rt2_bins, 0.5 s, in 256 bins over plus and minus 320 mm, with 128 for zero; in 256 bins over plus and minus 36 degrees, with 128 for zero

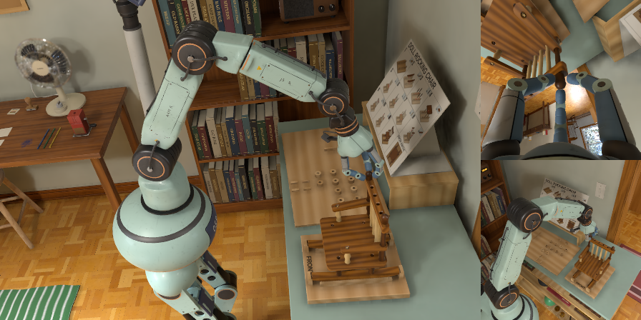R 576 -95 309, 34 -7 -94, 89 35 29, 23, tips 0 -19 145, 17 10 146, -18 10 146. Base. Camera 379 -1042 1165, -11 77 -63, 99 2 -15

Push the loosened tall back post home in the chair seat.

0 127 128 134 128 128 128 204 128 127 128 128 128 128 127 129 128 128 128 128
